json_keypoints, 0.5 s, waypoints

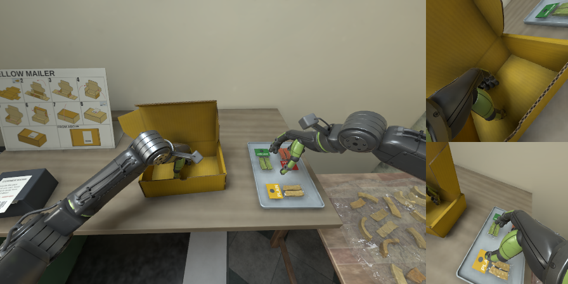R 468 -224 958, -3 39 -92, 100 -2 -4, 73, tips 15 3 125, 24 92 126, 6 91 125, -10 40 66, -21 39 59. L 513 72 877, 1 -1 -100, -95 30 -1, 62, tips 9 -6 124, 21 -83 125, 4 -83 125, -13 -84 122, -27 -87 109. Base. Head -3 41. Camera 103 -6 1354, 75 -4 -66, -5 -100 0
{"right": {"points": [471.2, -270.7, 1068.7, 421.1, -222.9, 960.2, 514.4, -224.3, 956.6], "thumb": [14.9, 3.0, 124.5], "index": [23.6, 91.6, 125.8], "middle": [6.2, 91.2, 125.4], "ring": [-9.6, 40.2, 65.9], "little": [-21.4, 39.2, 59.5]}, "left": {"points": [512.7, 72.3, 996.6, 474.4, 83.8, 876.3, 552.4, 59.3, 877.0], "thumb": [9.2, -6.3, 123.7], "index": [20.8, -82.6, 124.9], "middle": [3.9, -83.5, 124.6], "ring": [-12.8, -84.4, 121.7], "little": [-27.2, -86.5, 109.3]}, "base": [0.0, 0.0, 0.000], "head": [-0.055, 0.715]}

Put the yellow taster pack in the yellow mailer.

{"right": {"points": [428.5, -272.4, 1037.5, 375.8, -268.3, 919.7, 471.2, -272.2, 915.7], "thumb": [15.0, 1.4, 124.3], "index": [23.6, 92.2, 125.7], "middle": [6.1, 91.9, 125.4], "ring": [-9.6, 40.3, 66.1], "little": [-21.3, 39.3, 59.7]}, "left": {"points": [510.7, 72.4, 984.3, 480.0, 81.2, 864.0, 543.5, 61.2, 864.7], "thumb": [15.3, -12.0, 124.6], "index": [20.9, -83.2, 125.0], "middle": [4.3, -83.5, 125.5], "ring": [-12.8, -84.5, 121.7], "little": [-27.7, -86.0, 109.4]}, "base": [0.0, -0.1, 0.000], "head": [-0.053, 0.712]}
